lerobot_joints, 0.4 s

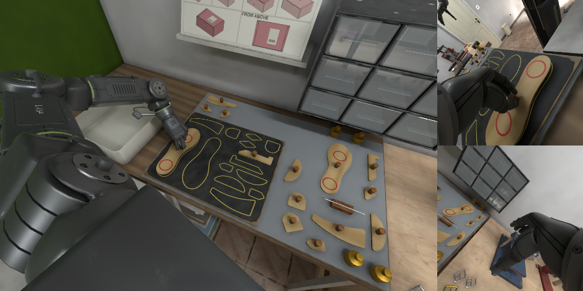R joints 129 114 -116 140 73 -53 17, 399 -339 292, 33 9 -94, 91 24 34, 81, tips 13 -10 103, 18 89 104, 3 90 105, -11 90 102, -24 88 86. L joints 33 84 -61 85 126 -71 -112, 346 443 53, 0 0 -100, 12 99 0, 9, tips 12 -27 104, 20 -47 105, 5 -50 105, -8 -36 47, -18 -35 43. Torso joints 850. Base. Head 40 52. Camera 109 49 613, 47 40 -79, 64 -77 0
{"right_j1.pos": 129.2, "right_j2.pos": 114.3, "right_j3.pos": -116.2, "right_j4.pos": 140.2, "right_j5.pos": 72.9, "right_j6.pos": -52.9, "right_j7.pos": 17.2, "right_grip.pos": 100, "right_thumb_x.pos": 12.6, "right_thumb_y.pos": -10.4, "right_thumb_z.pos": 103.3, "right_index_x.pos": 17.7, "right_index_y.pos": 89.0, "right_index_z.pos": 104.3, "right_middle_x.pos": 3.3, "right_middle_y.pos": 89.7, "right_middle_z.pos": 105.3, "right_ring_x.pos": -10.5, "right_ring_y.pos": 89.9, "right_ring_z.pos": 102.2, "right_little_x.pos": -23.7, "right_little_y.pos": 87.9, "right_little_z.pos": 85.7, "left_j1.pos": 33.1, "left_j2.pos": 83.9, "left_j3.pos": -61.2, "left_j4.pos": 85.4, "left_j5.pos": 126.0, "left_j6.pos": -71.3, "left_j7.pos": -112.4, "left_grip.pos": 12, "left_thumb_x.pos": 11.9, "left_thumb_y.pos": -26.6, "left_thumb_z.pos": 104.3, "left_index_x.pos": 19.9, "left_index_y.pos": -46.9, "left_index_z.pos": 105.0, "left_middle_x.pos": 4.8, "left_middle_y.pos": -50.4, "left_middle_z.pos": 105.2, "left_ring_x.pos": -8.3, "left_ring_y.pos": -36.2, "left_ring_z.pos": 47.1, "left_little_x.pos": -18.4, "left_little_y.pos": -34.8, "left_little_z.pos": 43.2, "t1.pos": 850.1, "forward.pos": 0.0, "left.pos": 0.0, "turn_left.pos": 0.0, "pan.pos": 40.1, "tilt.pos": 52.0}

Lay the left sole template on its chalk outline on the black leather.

{"right_j1.pos": 129.2, "right_j2.pos": 114.3, "right_j3.pos": -116.2, "right_j4.pos": 140.2, "right_j5.pos": 72.9, "right_j6.pos": -52.9, "right_j7.pos": 17.2, "right_grip.pos": 100, "right_thumb_x.pos": 12.5, "right_thumb_y.pos": -10.3, "right_thumb_z.pos": 103.3, "right_index_x.pos": 17.8, "right_index_y.pos": 89.0, "right_index_z.pos": 104.3, "right_middle_x.pos": 3.3, "right_middle_y.pos": 89.6, "right_middle_z.pos": 105.3, "right_ring_x.pos": -10.6, "right_ring_y.pos": 89.9, "right_ring_z.pos": 102.2, "right_little_x.pos": -23.7, "right_little_y.pos": 87.8, "right_little_z.pos": 85.8, "left_j1.pos": 32.8, "left_j2.pos": 82.2, "left_j3.pos": -61.4, "left_j4.pos": 83.7, "left_j5.pos": 124.9, "left_j6.pos": -72.2, "left_j7.pos": -114.4, "left_grip.pos": 0, "left_thumb_x.pos": 11.0, "left_thumb_y.pos": -32.7, "left_thumb_z.pos": 103.3, "left_index_x.pos": 19.7, "left_index_y.pos": -45.6, "left_index_z.pos": 104.7, "left_middle_x.pos": 4.8, "left_middle_y.pos": -45.4, "left_middle_z.pos": 103.2, "left_ring_x.pos": -8.2, "left_ring_y.pos": -35.3, "left_ring_z.pos": 48.4, "left_little_x.pos": -18.2, "left_little_y.pos": -34.8, "left_little_z.pos": 43.9, "t1.pos": 850.2, "forward.pos": 0.0, "left.pos": -0.1, "turn_left.pos": 0.0, "pan.pos": 40.1, "tilt.pos": 52.0}
